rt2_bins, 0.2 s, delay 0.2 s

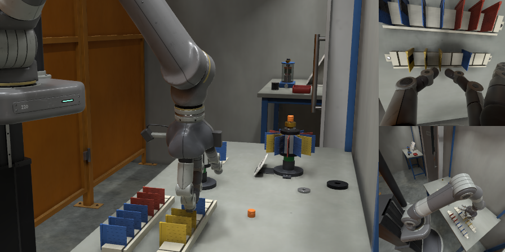R 574 88 944, -6 12 -99, -39 91 14, 13, tips 0 -19 176, 30 123 158, 0 17 178, -30 125 157. Base. Camera 1180 -692 1296, -61 77 -20, 79 62 0

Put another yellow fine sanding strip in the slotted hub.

0 128 128 123 128 128 128 233 128 128 128 128 128 128 128 128 128 128 128 128 128 128 128
